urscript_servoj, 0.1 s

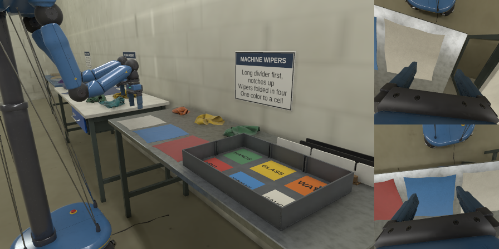R joints -1 6 109 0 -115 1, 458 -206 182, 0 0 -100, 0 100 0, 94. L joints -7 22 87 0 -110 7, 561 160 186, 0 0 -100, 0 100 0, 94. Torso joints 816. Base. Camera -198 -1620 512, 56 78 -29, 80 -59 -5
servoj([-0.0259, 0.1031, 1.9096, -0.0003, -2.0098, 0.0259]) # right
rq_move(0) # right
servoj([-0.1167, 0.3911, 1.5203, 0.0001, -1.9116, 0.1167]) # left
rq_move(0) # left
set_torso([0.816])
set_base([0.000, 0.000, 0.0000])

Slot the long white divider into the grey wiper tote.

servoj([-0.0243, 0.1029, 1.9097, 0.0006, -2.0096, 0.0245]) # right
servoj([-0.1180, 0.3912, 1.5205, -0.0006, -1.9120, 0.1178]) # left
set_base([0.001, -0.048, 0.0157])
